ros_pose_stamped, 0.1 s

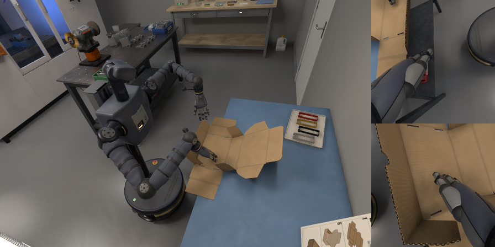R 489 -74 844, -25 -22 -94, 71 62 -33, 30, tips 55 104 74, 27 143 97, 4 155 99, -17 143 101, -39 123 85. L 359 362 854, -17 30 -94, -46 82 34, 30, tips 56 -104 74, 26 -144 97, 5 -154 102, -18 -145 97, -40 -121 88. Base. Camera 762 -713 1783, -33 66 -67, 93 34 -12
right_pose: {position: {x: 0.4894, y: -0.0741, z: 0.8443}, orientation: {x: -0.409, y: -0.897, z: 0.154, w: 0.067}}
right_gripper: {position: 0.0300}
right_thumb: {thumb_x: 0.0551, thumb_y: 0.1042, thumb_z: 0.0742}
right_index: {index_x: 0.0268, index_y: 0.1431, index_z: 0.0972}
right_middle: {middle_x: 0.0043, middle_y: 0.1554, middle_z: 0.0989}
right_ring: {ring_x: -0.0172, ring_y: 0.1427, ring_z: 0.1005}
right_little: {little_x: -0.0394, little_y: 0.1228, little_z: 0.0850}
left_pose: {position: {x: 0.3588, y: 0.3617, z: 0.8540}, orientation: {x: 0.248, y: -0.953, z: -0.167, w: 0.044}}
left_gripper: {position: 0.0297}
left_thumb: {thumb_x: 0.0558, thumb_y: -0.1040, thumb_z: 0.0742}
left_index: {index_x: 0.0264, index_y: -0.1437, index_z: 0.0971}
left_middle: {middle_x: 0.0047, middle_y: -0.1537, middle_z: 0.1018}
left_ring: {ring_x: -0.0178, ring_y: -0.1447, ring_z: 0.0974}
left_little: {little_x: -0.0395, little_y: -0.1205, little_z: 0.0883}
base: {forward: 0.0000, left: 0.0000, turn_left: 0.000}

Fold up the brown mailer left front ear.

right_pose: {position: {x: 0.4873, y: -0.0757, z: 0.8384}, orientation: {x: -0.404, y: -0.895, z: 0.174, w: 0.079}}
right_gripper: {position: 0.0152}
right_middle: {middle_x: 0.0063, middle_y: 0.1458, middle_z: 0.1097}
right_ring: {ring_x: -0.0178, ring_y: 0.1457, ring_z: 0.0963}
left_pose: {position: {x: 0.3590, y: 0.3462, z: 0.8519}, orientation: {x: 0.248, y: -0.953, z: -0.167, w: 0.044}}
left_index: {index_x: 0.0264, index_y: -0.1438, index_z: 0.0967}
left_middle: {middle_x: 0.0047, middle_y: -0.1538, middle_z: 0.1016}
left_ring: {ring_x: -0.0178, ring_y: -0.1446, ring_z: 0.0975}
left_little: {little_x: -0.0397, little_y: -0.1227, little_z: 0.0852}
